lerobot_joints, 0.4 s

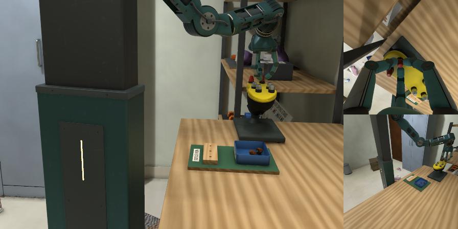R joints 49 39 67 39 -89 106, 486 -367 1014, 7 -8 -99, -89 -46 -3, 16, tips 0 -17 152, 13 8 152, -14 8 152. Torso joints 814. Base. Camera -880 -432 1207, 93 28 -25, 29 -96 1
{"j1.pos": 49.4, "j2.pos": 38.8, "j3.pos": 66.8, "j4.pos": 39.0, "j5.pos": -89.1, "j6.pos": 106.1, "grip.pos": 11, "thumb_x.pos": 0.0, "thumb_y.pos": -17.0, "thumb_z.pos": 152.1, "index_x.pos": 13.0, "index_y.pos": 7.5, "index_z.pos": 151.6, "middle_x.pos": -14.3, "middle_y.pos": 8.3, "middle_z.pos": 151.9, "t1.pos": 814.3, "forward.pos": 0.0, "left.pos": 0.0, "turn_left.pos": 0.0}

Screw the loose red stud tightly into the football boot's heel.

{"j1.pos": 48.5, "j2.pos": 54.8, "j3.pos": 35.5, "j4.pos": 34.2, "j5.pos": -106.8, "j6.pos": 58.9, "grip.pos": 12, "thumb_x.pos": 0.0, "thumb_y.pos": -17.7, "thumb_z.pos": 152.1, "index_x.pos": 15.2, "index_y.pos": 8.6, "index_z.pos": 152.6, "middle_x.pos": -14.2, "middle_y.pos": 8.6, "middle_z.pos": 151.8, "t1.pos": 814.4, "forward.pos": 0.0, "left.pos": 0.0, "turn_left.pos": 0.0}
